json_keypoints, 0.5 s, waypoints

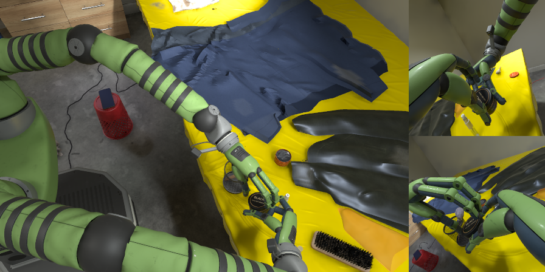R 723 -406 129, -27 79 -56, 94 34 3, 32, tips 13 11 147, 14 79 144, 7 37 67. L 725 -391 158, 19 -56 -81, -34 73 -59, 75, tips 15 4 145, 23 -86 144, 6 -87 144. Camera 500 -628 889, 18 53 -83, 94 -33 -1
{"right": {"points": [755.1, -500.6, 195.6, 698.4, -415.2, 128.0, 747.5, -397.3, 129.7], "thumb": [13.5, 10.5, 147.5], "index": [13.8, 79.2, 144.2], "middle": [6.6, 36.5, 66.5]}, "left": {"points": [702.4, -323.8, 254.8, 709.3, -355.7, 129.9, 741.6, -425.6, 185.7], "thumb": [15.0, 3.7, 144.9], "index": [22.8, -85.8, 143.7], "middle": [6.2, -87.1, 143.8]}}

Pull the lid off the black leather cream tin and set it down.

{"right": {"points": [755.1, -500.7, 195.7, 705.9, -412.5, 128.4, 739.9, -400.1, 129.6], "thumb": [14.5, 41.5, 147.5], "index": [17.8, 38.2, 131.2], "middle": [6.7, 36.0, 66.3]}, "left": {"points": [704.4, -330.5, 234.0, 710.7, -360.9, 107.9, 744.5, -433.9, 166.4], "thumb": [15.0, 6.7, 143.4], "index": [22.7, -87.9, 143.5], "middle": [6.0, -88.8, 143.5]}}
